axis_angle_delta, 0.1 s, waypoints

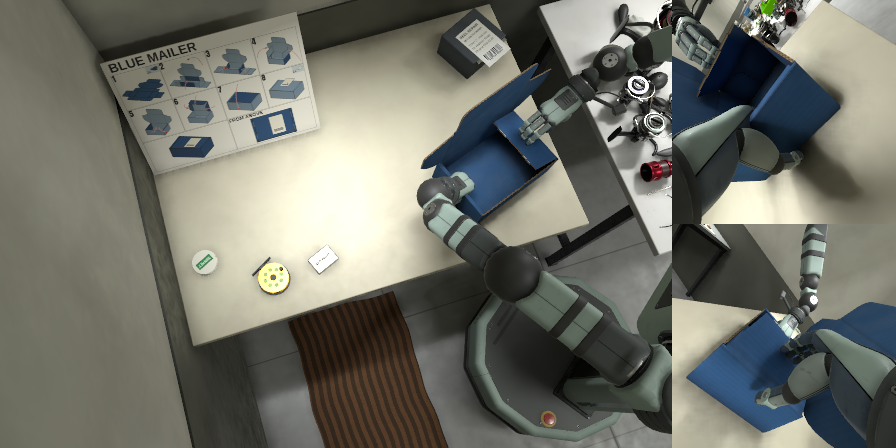R 457 -209 109, 10 35 -93, 30 88 36, 63, tips 12 1 105, 18 77 106, 3 78 105, -11 77 102. L 525 -5 16, 2 0 -100, 24 97 0, 20, tips 13 -23 104, 18 -55 105, 3 -55 105, -10 -56 102. Base. Camera 478 509 1291, 18 -22 -96, -80 -60 -1

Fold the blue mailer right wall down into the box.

right position: 0.2 0.3 -4.7; rotation: -0.96 0.26 0.00 6.4; gripper: 6.4; thumb: 0.0 0.0 0.0; index: 0.0 0.2 0.0; middle: 0.0 -0.1 0.0; ring: 0.0 0.0 0.0
left position: -0.2 0.5 -1.6; rotation: 0.40 0.91 0.08 1.3; gripper: 2.0; thumb: 0.0 0.1 0.0; index: 0.0 0.0 0.0; middle: 0.0 0.0 0.0; ring: 0.0 0.0 0.0
base: 0.0 0.0 0.0
